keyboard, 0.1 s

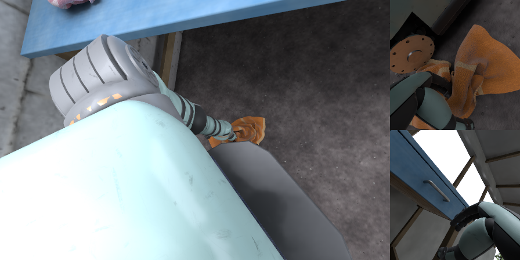R 410 418 -96, 39 52 76, 45 -83 33, 40, tips 12 13 104, 18 66 105, 4 66 105. L -265 943 149, -36 77 53, -48 -64 60, 44, tips 13 -11 105, 18 -68 105, 3 -66 105. Base. Head 57 63. Camera 1019, -43 89 15, 90 43 0

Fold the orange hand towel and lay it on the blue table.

L> x8
